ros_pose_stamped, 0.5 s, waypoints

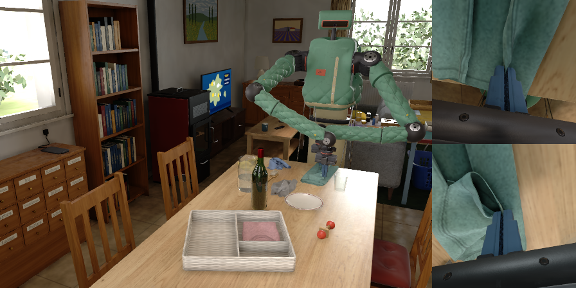R 640 112 39, 0 0 -100, 8 100 0, 2. L 425 56 25, 0 10 -99, -8 -99 -10, 3. Base. Camera 2613 393 811, -86 -42 -30, -44 90 0
right_pose: {position: {x: 0.6400, y: 0.1116, z: 0.0385}, orientation: {x: 0.041, y: 0.999, z: 0.001, w: 0.001}}
right_gripper: {position: 0.0020}
left_pose: {position: {x: 0.4255, y: 0.0560, z: 0.0253}, orientation: {x: -0.998, y: 0.042, z: 0.002, w: 0.051}}
left_gripper: {position: 0.0027}
base: {forward: 0.0000, left: 0.0000, turn_left: 0.000}

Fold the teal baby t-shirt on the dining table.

right_pose: {position: {x: 0.6401, y: 0.1103, z: 0.0355}, orientation: {x: 0.041, y: 0.999, z: 0.001, w: 0.001}}
right_gripper: {position: 0.0000}
left_pose: {position: {x: 0.4254, y: 0.0550, z: 0.0240}, orientation: {x: -0.998, y: 0.042, z: 0.001, w: 0.041}}
left_gripper: {position: 0.0047}
